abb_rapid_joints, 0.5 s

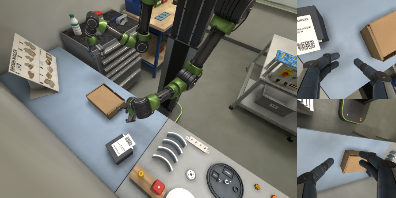R joints 44 0 127 1 -103 -145, 374 -425 1061, 12 40 -91, -31 89 35, 59, tips 0 -39 145, 12 37 146, -12 37 147. L joints -11 20 84 49 -108 74, 571 21 994, 15 -22 -96, -59 -80 9, 33, tips 0 26 146, 12 -24 147, -12 -25 147. Torso joints 750. Base. Camera 828 300 1711, -49 -29 -82, -59 80 7
T_ROB_R: MoveAbsJ [43.5,-0.2,126.6,0.5,-103.2,-145.2], vmax, fine, tool0;
T_ROB_R: g_MoveTo 59.1;
T_ROB_R: Set_thumb [0.0,-38.9,145.4];
T_ROB_R: Set_index [11.5,37.1,146.4];
T_ROB_R: Set_middle [-11.5,37.4,146.6];
T_ROB_L: MoveAbsJ [-10.6,20.4,84.3,49.2,-107.7,74.0], vmax, fine, tool0;
T_ROB_L: g_MoveTo 33.4;
T_ROB_L: Set_thumb [0.0,25.9,145.6];
T_ROB_L: Set_index [11.5,-24.3,146.6];
T_ROB_L: Set_middle [-11.5,-25.0,146.8];
Set_torso [750.3];
Set_base [0.0,0.0,0.0];

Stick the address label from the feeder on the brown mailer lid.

T_ROB_R: MoveAbsJ [43.5,-0.2,126.5,0.5,-103.2,-145.2], vmax, fine, tool0;
T_ROB_R: g_MoveTo 59.2;
T_ROB_R: Set_thumb [0.0,-39.0,145.4];
T_ROB_R: Set_index [11.5,37.5,146.5];
T_ROB_R: Set_middle [-11.5,37.8,146.6];
T_ROB_L: MoveAbsJ [-5.7,10.7,92.5,29.6,-104.7,16.2], vmax, fine, tool0;
T_ROB_L: g_MoveTo 33.5;
T_ROB_L: Set_thumb [0.0,25.7,146.1];
T_ROB_L: Set_index [11.5,-24.6,146.7];
T_ROB_L: Set_middle [-11.5,-25.3,146.8];
